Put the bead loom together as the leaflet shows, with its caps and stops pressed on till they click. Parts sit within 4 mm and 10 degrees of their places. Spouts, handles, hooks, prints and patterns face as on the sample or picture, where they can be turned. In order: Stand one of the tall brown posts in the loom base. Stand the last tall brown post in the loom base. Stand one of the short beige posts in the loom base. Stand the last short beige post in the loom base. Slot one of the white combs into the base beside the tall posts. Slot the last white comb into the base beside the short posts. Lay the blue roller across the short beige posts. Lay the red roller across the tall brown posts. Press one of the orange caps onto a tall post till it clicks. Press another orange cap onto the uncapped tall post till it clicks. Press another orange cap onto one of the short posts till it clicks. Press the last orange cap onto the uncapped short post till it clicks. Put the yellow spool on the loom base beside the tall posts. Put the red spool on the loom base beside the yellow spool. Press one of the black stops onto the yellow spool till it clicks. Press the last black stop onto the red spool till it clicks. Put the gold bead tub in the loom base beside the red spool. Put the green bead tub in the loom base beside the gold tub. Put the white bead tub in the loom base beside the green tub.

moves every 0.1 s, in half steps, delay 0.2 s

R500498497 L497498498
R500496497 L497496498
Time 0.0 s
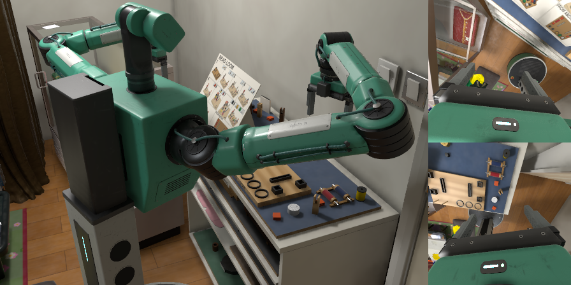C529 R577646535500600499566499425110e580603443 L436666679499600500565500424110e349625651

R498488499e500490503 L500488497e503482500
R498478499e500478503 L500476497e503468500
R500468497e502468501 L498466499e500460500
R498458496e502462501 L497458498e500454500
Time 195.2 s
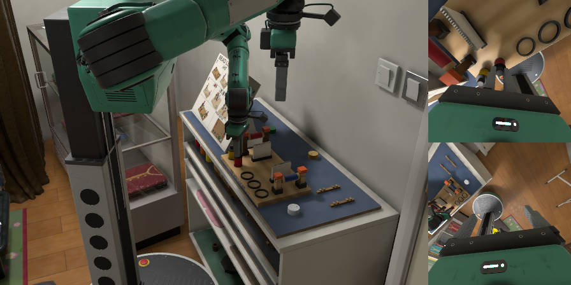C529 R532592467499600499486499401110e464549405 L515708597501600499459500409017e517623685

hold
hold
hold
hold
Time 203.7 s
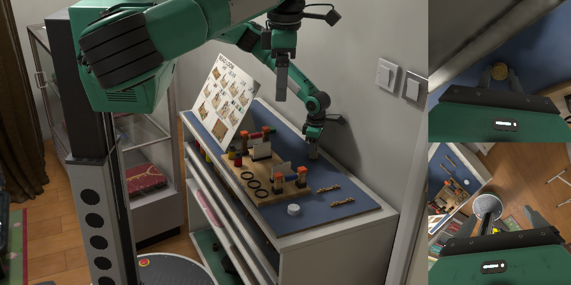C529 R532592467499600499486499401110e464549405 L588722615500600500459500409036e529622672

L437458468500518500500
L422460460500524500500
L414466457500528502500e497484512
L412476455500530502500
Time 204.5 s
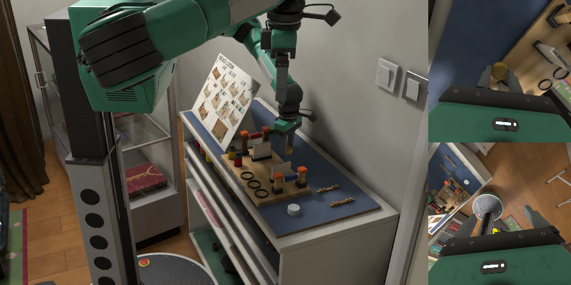C529 R532592467499600499486499401110e464549405 L558708599501600500430501428036e526616680

L413490445500530502500e519510472
L415492447500530500500
L417500449500530500500
L422506456500528500500
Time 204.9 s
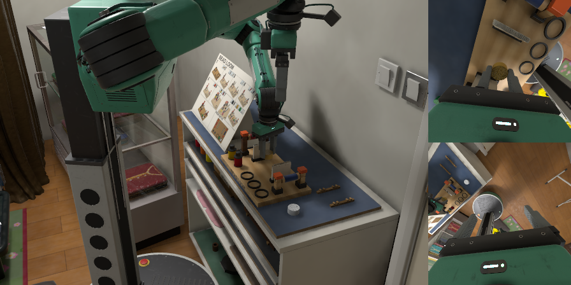C529 R532592467499600499486499401110e464549405 L539705587501600499416500446036e528618676

L441510468500520500500
L460518482500514502500
L479522492
L492524497500502500500
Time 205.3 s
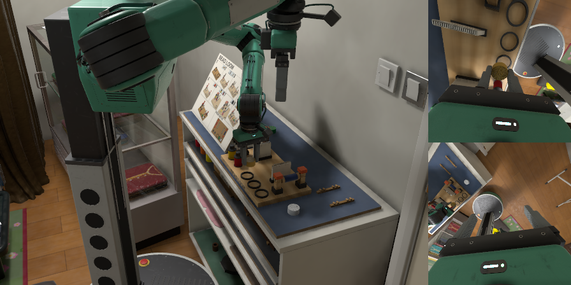C529 R532592467499600499486499401110e464549405 L524707579501600499407501463036e531623668

L498524502
L500522502
L500512502
hold
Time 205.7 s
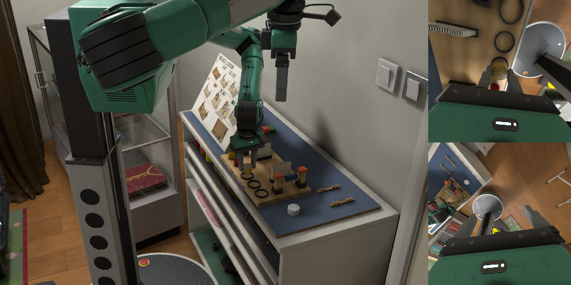C529 R532592467499600499486499401110e464549405 L522713578500600500406500465036e530627666

hold
L498500500
hold
hold
L498498502
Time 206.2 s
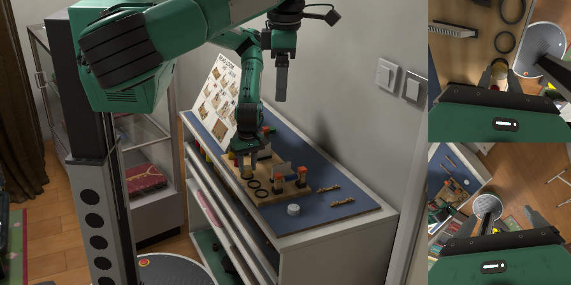C529 R532592467499600499486499401110e464549405 L522714578500600499406500465036e530628666

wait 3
L498502502e505496494
L498506502502500500500
L498508502
L498508502
L498508502
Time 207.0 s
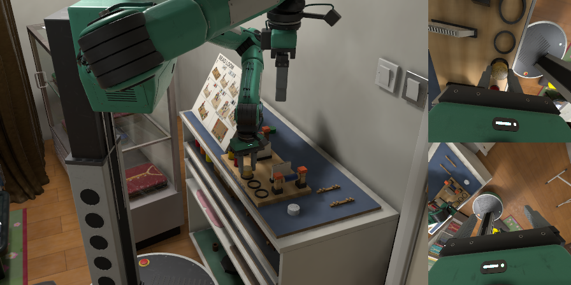C529 R532592467499600499486499401110e464549405 L522715578500600500406500465036e531627665

L498510502
L498510502
L500508502
L500504502
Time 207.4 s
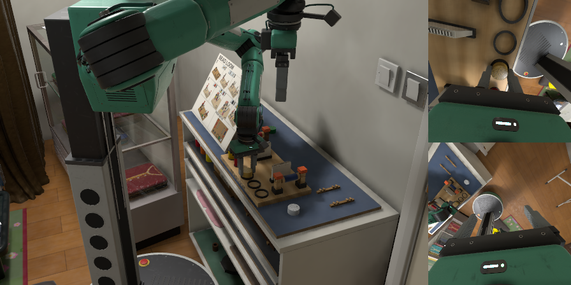C529 R532592467499600499486499401110e464549405 L522717578500600500406500465036e530629665

hold
hold
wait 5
L498498502500500500511
hold
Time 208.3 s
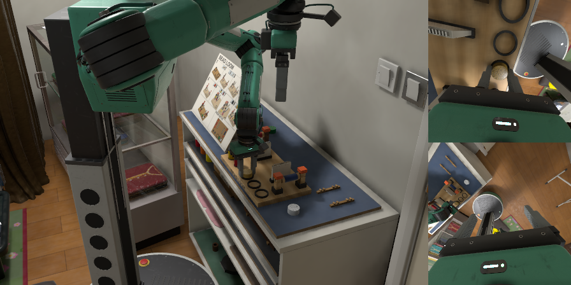C529 R532592467499600499486499401110e464549405 L522718578500600500406500465036e530629665

hold
hold
L500492500
L500476500
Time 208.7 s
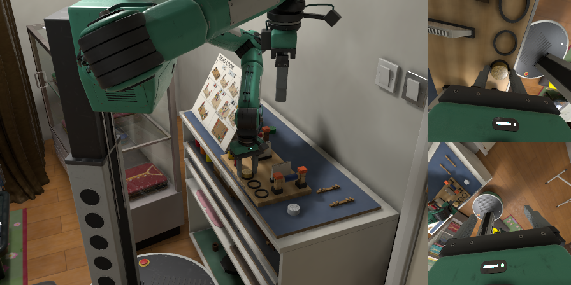C529 R532592467499600499486499401110e464549405 L522718578500600500406500465047e530629665

L504464504500500500506
L511462511
L528460523500502500500
L551456537
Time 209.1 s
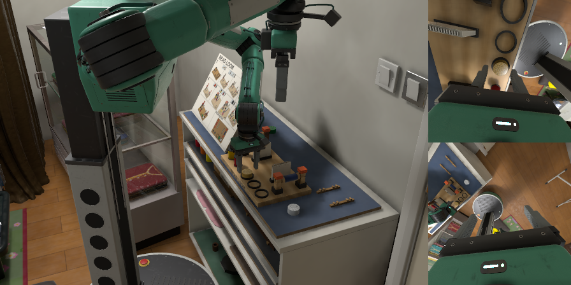C529 R532592467499600499486499401110e464549405 L523713579500600500406500465053e531627666

L565454553500504500500
L574456562498506502500
L576458568498508502500e485442551
L573462574500510500500e483444547
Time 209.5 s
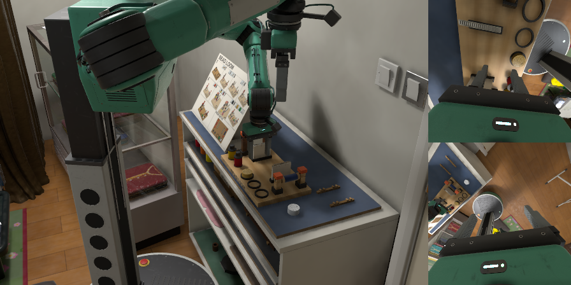C529 R532592467499600499486499401110e464549405 L535704588500600500406500467053e530618674

L568468579500512498500
L562474585500514500500
L555478592500514500500
L547484597500514498500
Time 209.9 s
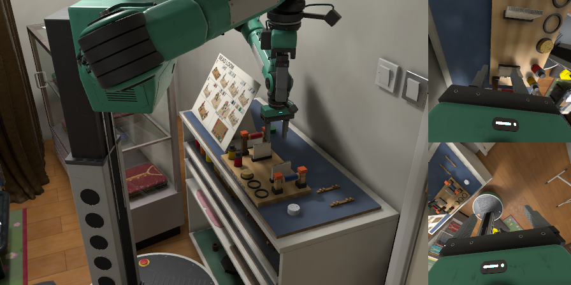C529 R532592467499600499486499401110e464549405 L551696604499600500403499475053e525606685

L536494602500512498500
L524504605500510500500e456480540
L511512608500508500500e454482538
L500520604e452486535
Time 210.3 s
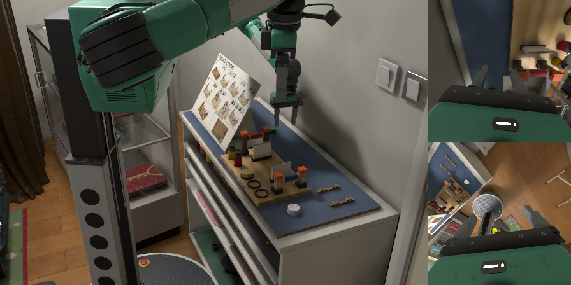C529 R532592467499600499486499401110e464549405 L562694626499600499401499485053e515600696

L488530603500502500500
L480538601
L474542596502502498500
L471546588
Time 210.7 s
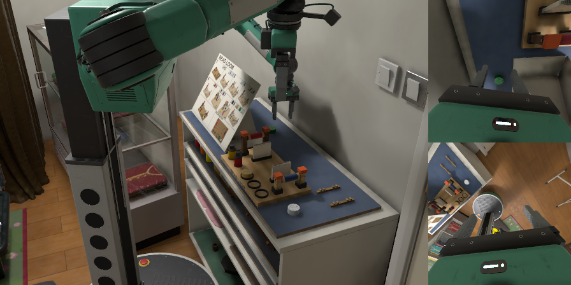C529 R532592467499600499486499401110e464549405 L561700649499600499401499488053e504597704

L473544572500502500500
L479540550
L487534527
L495528510
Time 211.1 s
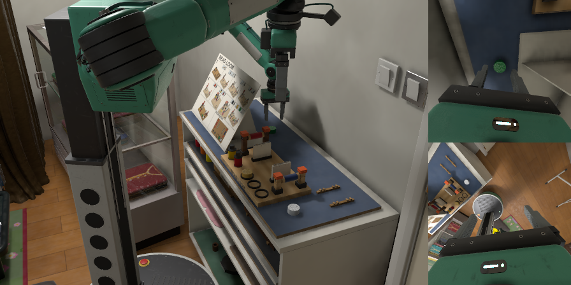C529 R532592467499600499486499401110e464549405 L556710667499600499401499490053e495597709

L498518500
L498508498
hold
hold
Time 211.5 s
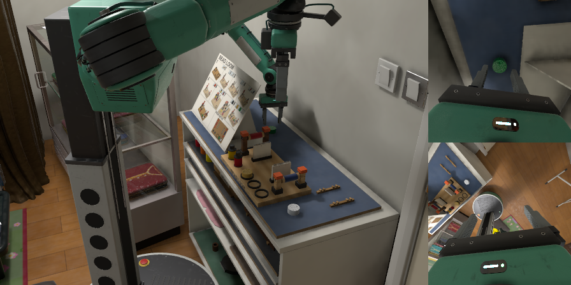C529 R532592467499600499486499401110e464549405 L555716669499600499401499490053e496599708

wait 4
L498498498
hold
hold
hold
L498512498
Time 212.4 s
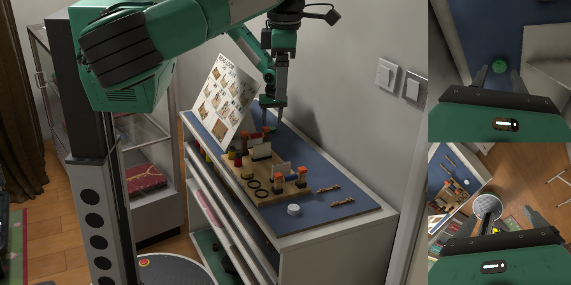C529 R532592467499600499486499401110e464549405 L555716669499600499401499490053e496599708

L498528498
L500534498502500498500e526514484
L500528498
L500514500
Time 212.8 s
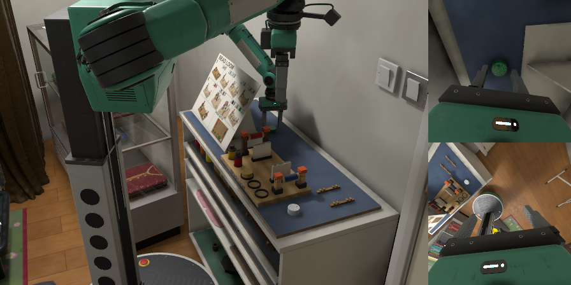C529 R532592467499600499486499401110e464549405 L555719669499600499401499490053e497601707

hold
hold
L498498500500500500480
hold
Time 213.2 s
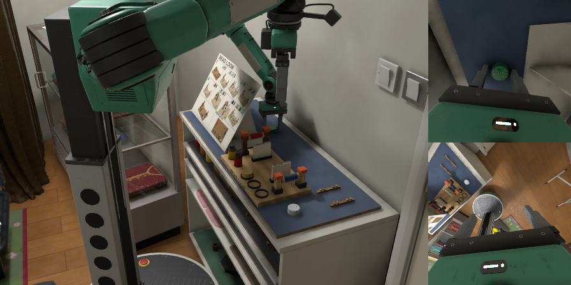C529 R532592467499600499486499401110e464549405 L555724669500600500401500490053e500602706

L498498498
hold
hold
L498498500500500500496
hold
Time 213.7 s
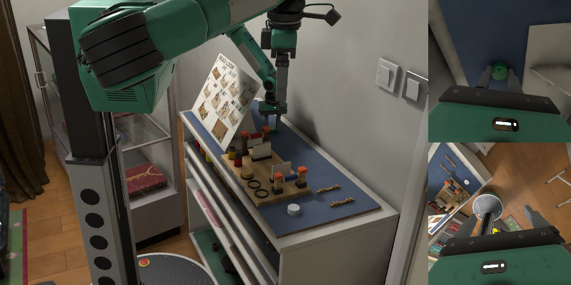C529 R532592467499600499486499401110e464549405 L555724669500600500401500490036e500602706

hold
L498478496
L501456490
L507438471
L515428449
L519428430
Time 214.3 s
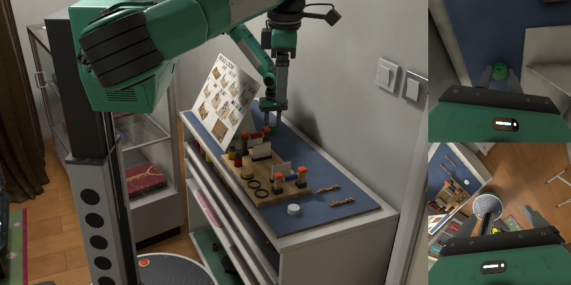C529 R532592467499600499486499401110e464549405 L555718667499600500401499490036e498600707

L520436418500498500500
L517446407
L514454401e549502471
L506464398e556500465
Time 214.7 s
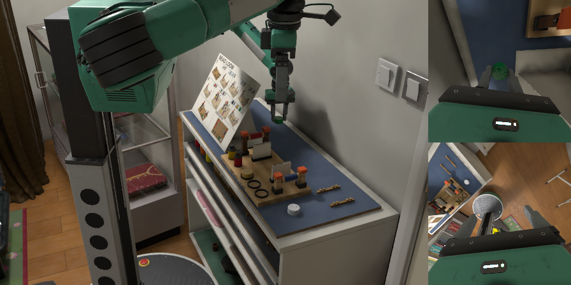C529 R532592467499600499486499401110e464549405 L560703651500600500401500489036e501598706

L496472395
L484478394
L476482395498502500500
L464488398
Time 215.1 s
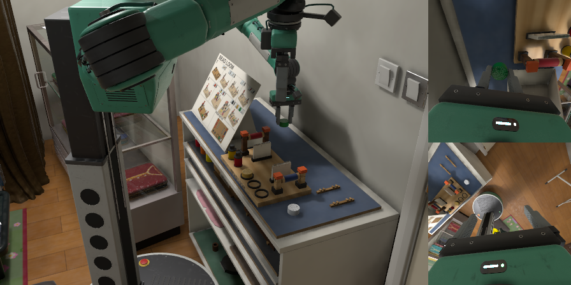C529 R532592467499600499486499401110e464549405 L561695629500600500401500489036e512599699

L455492403
L449496404500502500500e548520446
L445502404e550520441
L443506406
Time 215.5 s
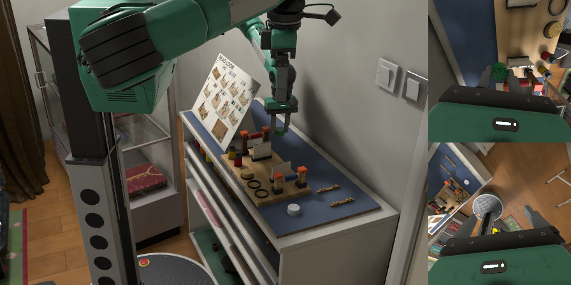C529 R532592467499600499486499401110e464549405 L554693609500600500401500490036e522603690

L441512408
L443518410
L442524412498500500500
L446530416
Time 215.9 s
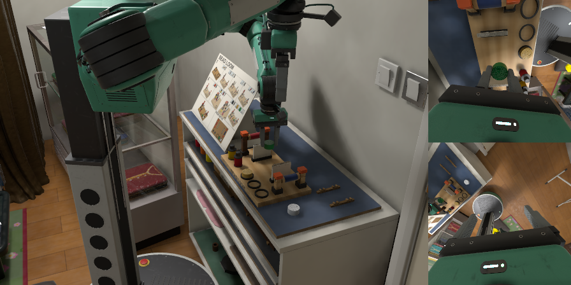C529 R532592467499600499486499401110e464549405 L542695588500600500400500490036e532609676

L451540423e522546422
L463544444
L477544466
L489538487
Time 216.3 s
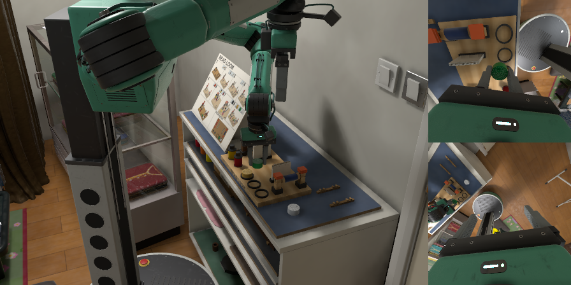C529 R532592467499600499486499401110e464549405 L529703567500600500400500490036e538620658

L496530500
L498526504
L498522502
L500512502
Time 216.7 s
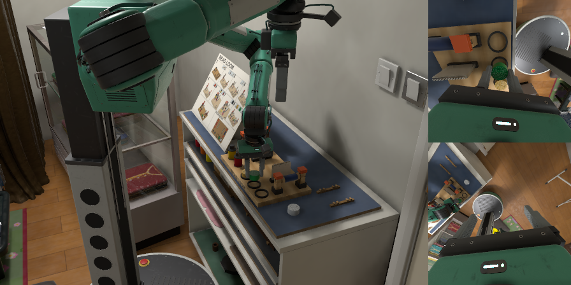C529 R532592467499600499486499401110e464549405 L527711564500600499400500490036e538626653

L500504500
hold
L498498502
hold
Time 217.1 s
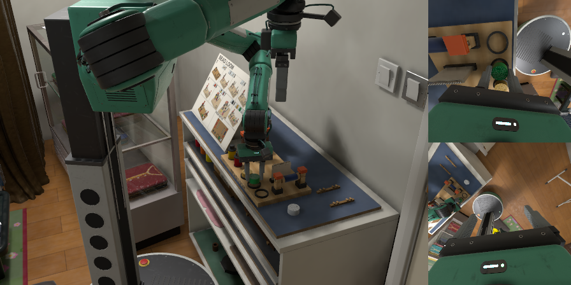C529 R532592467499600499486499401110e464549405 L527714564500600499400500490036e537628652

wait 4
L498498504
hold
hold
L500500502
hold
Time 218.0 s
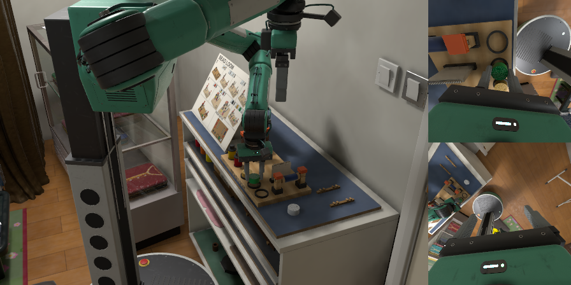C529 R532592467499600499486499401110e464549405 L527714565500600499400500490036e537628652

hold
L498498502
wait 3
L498502500502500500500
L498504500
L498506500502500500500
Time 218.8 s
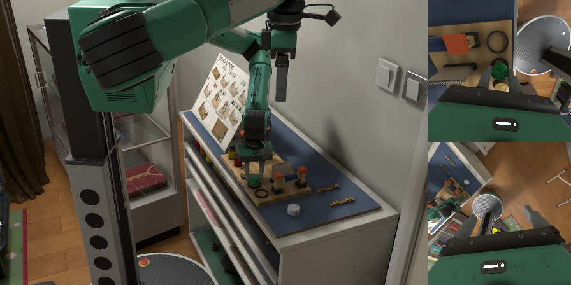C529 R532592467499600499486499401110e464549405 L527714565500600499400500490036e537628652

L498508502
L498510502
L500508502
L500508502
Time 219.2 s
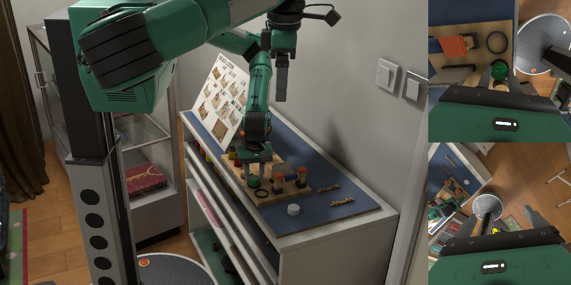C529 R532592467499600499486499401110e464549405 L527716564500600501400500490036e537629651

L498508502
hold
L498498502
hold
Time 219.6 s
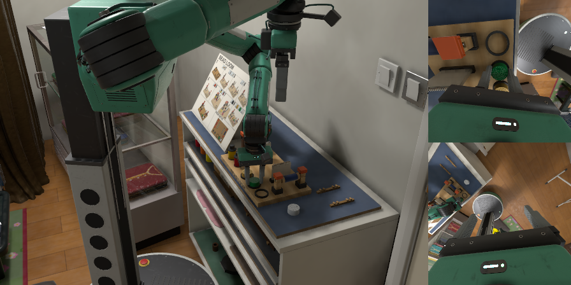C529 R532592467499600499486499401110e464549405 L527718564500600501400500490036e536630651

hold
hold
hold
hold
L498498502500500500511
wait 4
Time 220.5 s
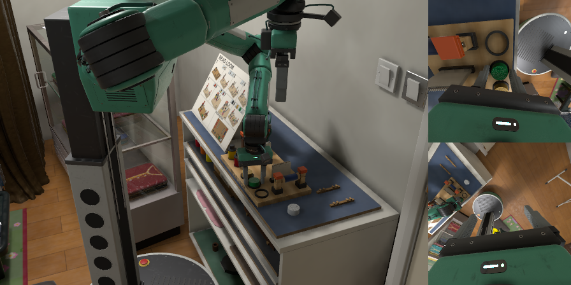C529 R532592467499600499486499401110e464549405 L527718564500600501400500490047e536630651

L500488502
L500470502500500500506
L498448496
L499426488500504500500
L502424478500510502500
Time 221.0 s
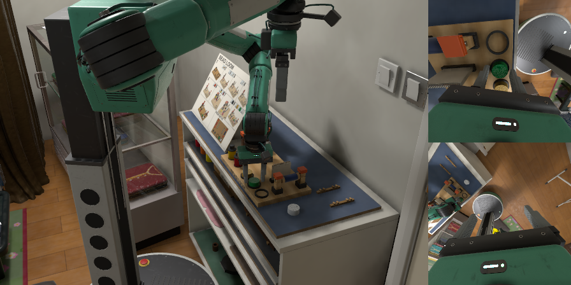C529 R532592467499600499486499401110e464549405 L527715564500600501400500490047e537629651

L509436469500514502500
L520456462500516500500
L535474455498516500500e522478458
L550490447498514500500
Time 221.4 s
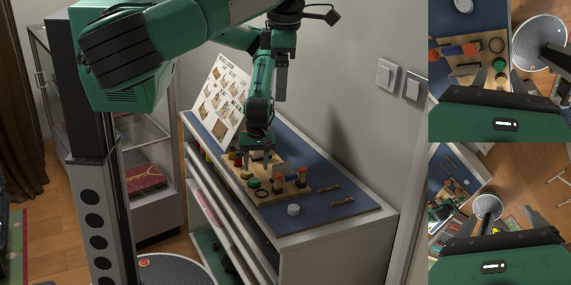C529 R532592467499600499486499401110e464549405 L528701561499600501400499495052e541622649

L560502440498510500500
L567518436498508500500
L566532438498508500500
L559544448498508498500
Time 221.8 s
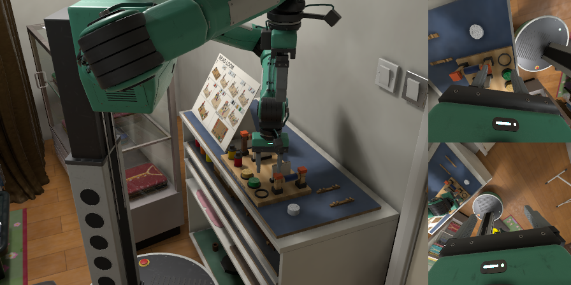C529 R532592467499600499486499401110e464549405 L539697548499600500400499507053e545619638

L553550457498508498500
L539548472500506498500
L522542484500504498500e495512465
L509532495e496510478
